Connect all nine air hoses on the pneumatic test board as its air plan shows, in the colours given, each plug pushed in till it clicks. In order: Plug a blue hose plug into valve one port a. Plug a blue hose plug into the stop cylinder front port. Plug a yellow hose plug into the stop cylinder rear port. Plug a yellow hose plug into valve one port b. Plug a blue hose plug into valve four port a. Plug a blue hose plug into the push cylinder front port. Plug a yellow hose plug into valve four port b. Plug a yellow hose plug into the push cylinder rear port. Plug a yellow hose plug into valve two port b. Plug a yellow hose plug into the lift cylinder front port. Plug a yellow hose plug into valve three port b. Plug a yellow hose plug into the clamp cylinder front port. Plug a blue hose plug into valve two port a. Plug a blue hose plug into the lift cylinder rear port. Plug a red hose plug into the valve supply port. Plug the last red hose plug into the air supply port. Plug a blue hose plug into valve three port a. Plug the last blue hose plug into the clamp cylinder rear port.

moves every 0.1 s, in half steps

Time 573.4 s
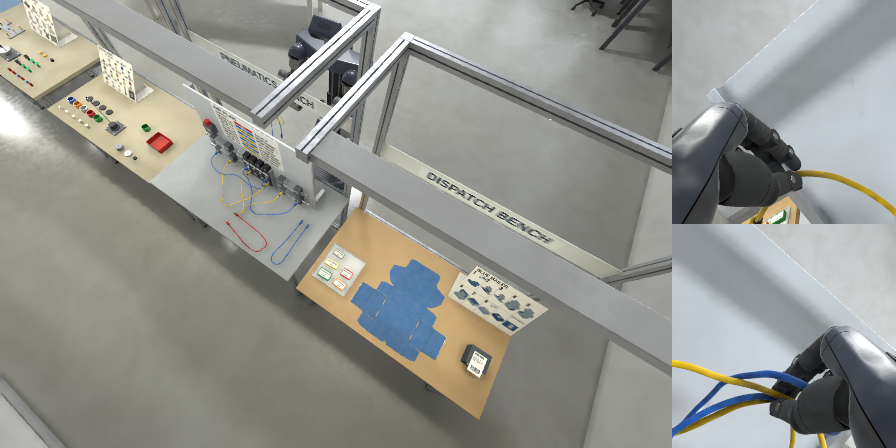C566 R401843613463575445459434438001t512540625i518554626m504556625r487550622l472551609e441896677 L485842557463574444541567562001t517460626i523444627m504445624r487451622l473449609e539895613

B468544499
B465548499
B462551500
B460553500
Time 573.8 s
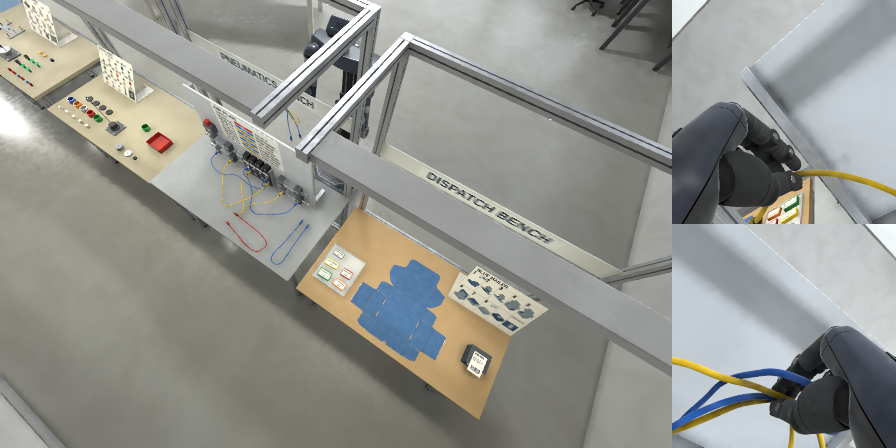C566 R426843614463575445459434438001t512540625i518554626m504556625r487550622l472551609e466896679 L510843558463574444541567562001t517460626i523444627m504445624r487451622l473449609e564895614

B459555499
B459556499
B459555500
B460554500
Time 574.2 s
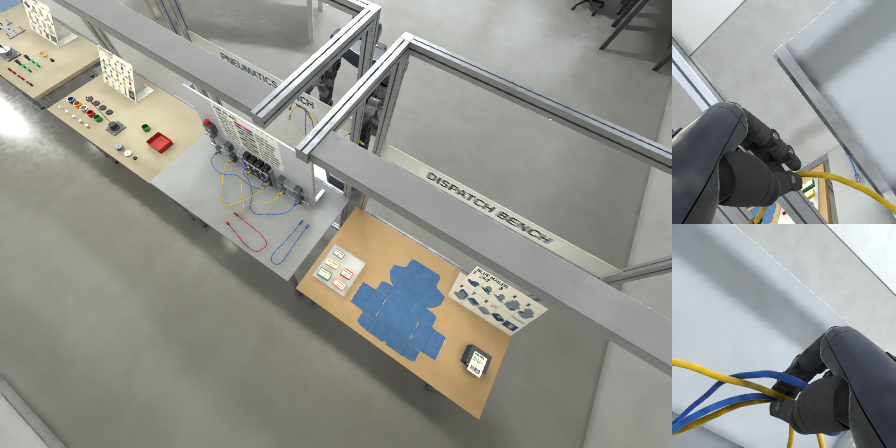C566 R457843616463575445459433438001t512540625i518554626m504556625r487550622l472551609e497896680 L541843560463574444541567562001t517460626i523444627m504445624r487451622l473449609e595895615

B462552500
B465549500
B467544500
B471540499
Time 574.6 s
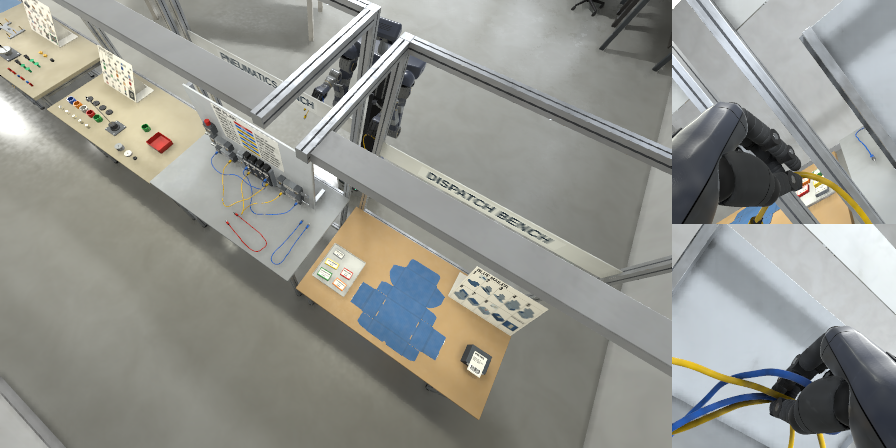C566 R484843616463575445459433438001t512540625i518554626m504556625r487550622l472551609e523896682 L568843561462574444541567562001t517460626i523445627m504445624r487451622l473449609e621895617

B475534499
B479528500
B484522500
B489515500
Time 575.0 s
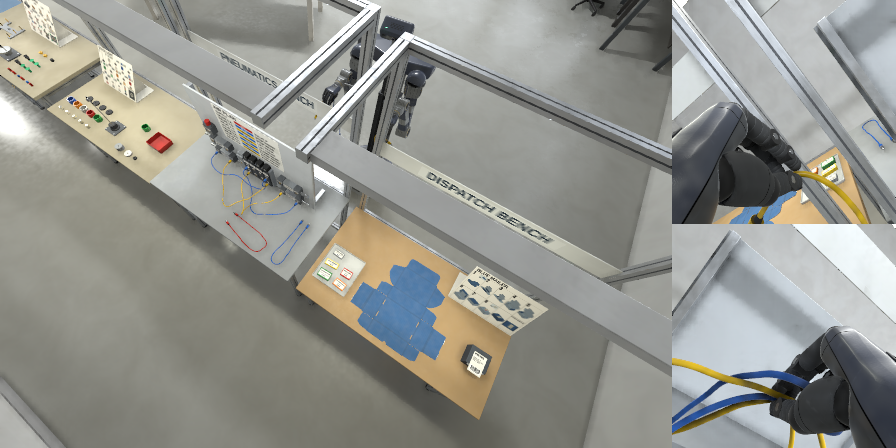C566 R500843618463575445459433438001t512540625i518554626m504556625r487550622l472551609e539896682 L584843562462574444541567562001t517460626i523445627m504445624r487451622l473449609e637895617

B494508500
hold
B500503500
B500506500
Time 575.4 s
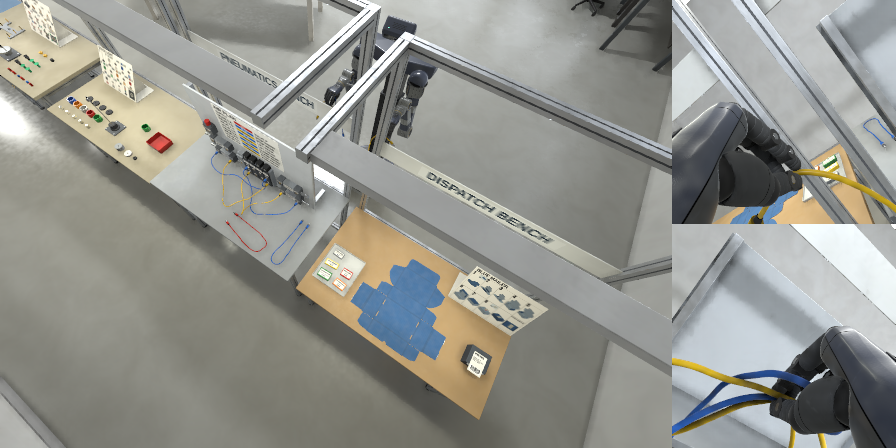C566 R502843618463575445458434438001t512540625i518554626m504556625r487550622l472551609e542896682 L586843562463574444542567561001t517460626i523444627m504445624r487451622l473449609e640895617

B500509500
B500512500
B500516500
B500519500
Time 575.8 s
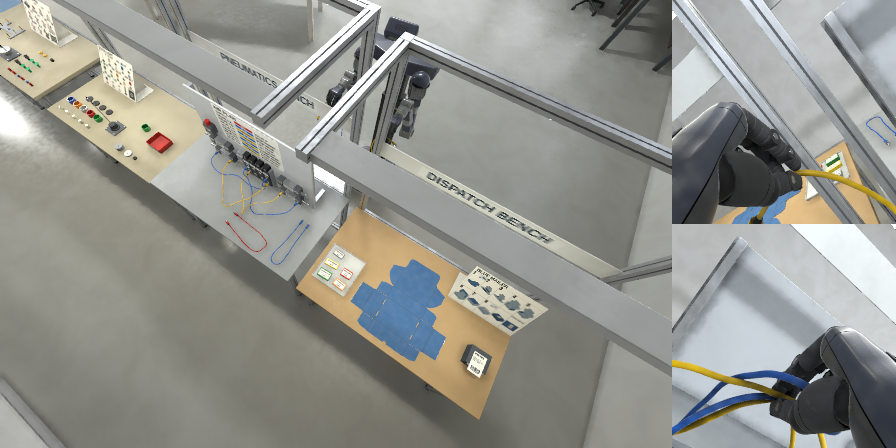C566 R507843615463575445458433438001t512540625i518554626m504556625r487550622l472551609e546896679 L590842559463574444542567561001t517460626i523444627m504445624r487451622l473449609e644895614

B500522500
B500525500
B501528500
B501530500
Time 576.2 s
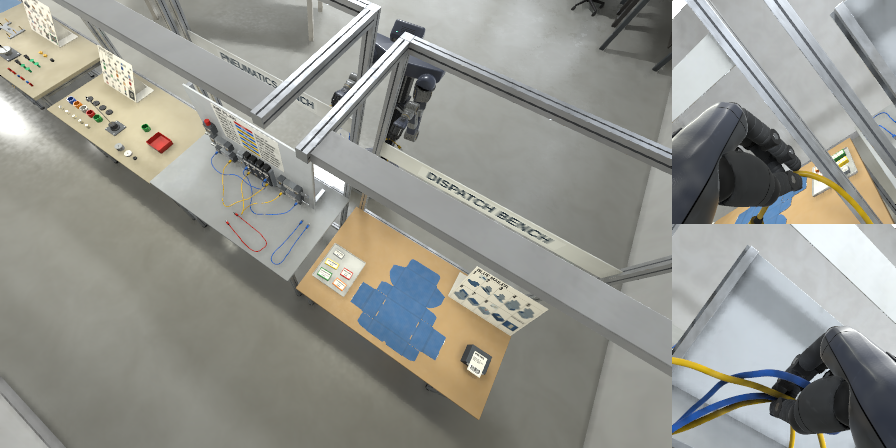C566 R515843609463575445458433438001t512540625i518554626m504556625r487550622l472551609e555896673 L599843553463574444542567561001t517460626i523445627m504445624r487451622l473449609e653895608

B500533500
B500536500
B500539500
B500542500
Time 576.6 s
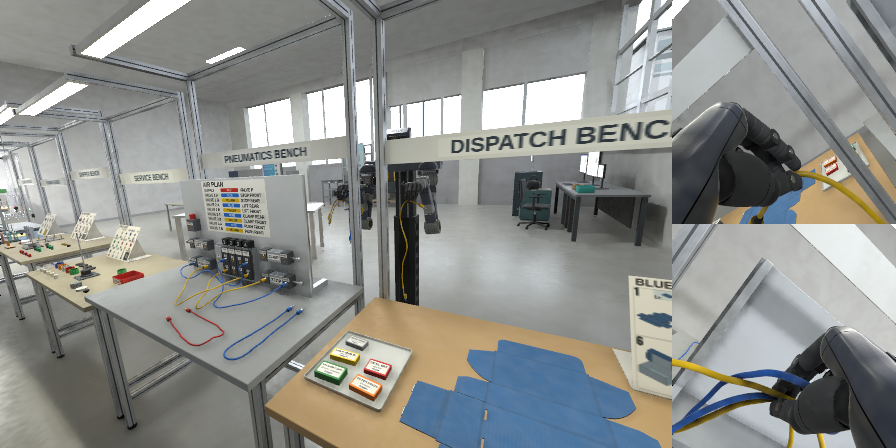C511 R512544676464575444460433437001t512540625i518554626m504556625r487550622l472551609e551597742 L597544622464574444540567562001t517460626i523445627m504445624r487451622l473449609e650596679

B500544500
B501546500
B501549500
B500552500
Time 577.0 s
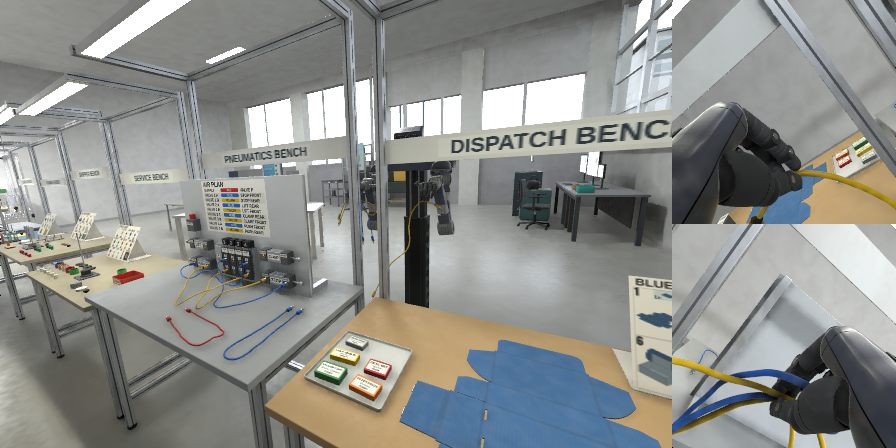C511 R529544665464575444460433437001t512540625i518554626m504556625r487550622l472551609e568597731 L614544611464574444540567562001t517460626i523445627m504445624r487451622l473449609e667596667

B500554501
B500555501
B501557500
B501560500
